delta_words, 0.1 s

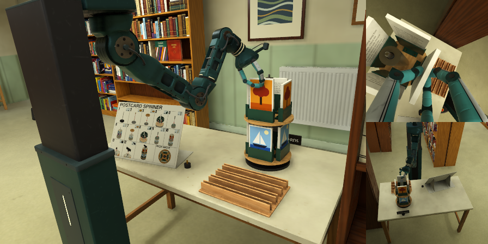R 294 232 1078, 43 86 -28, -64 6 -77, 5, tips 0 -17 153, 7 4 150, -7 4 149. Base. Camera 1333, -3 32 95, 100 8 0

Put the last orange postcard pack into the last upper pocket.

R down 16 near 2 tipaway 0 close 5t500517492i487491491m510493493 B500500500
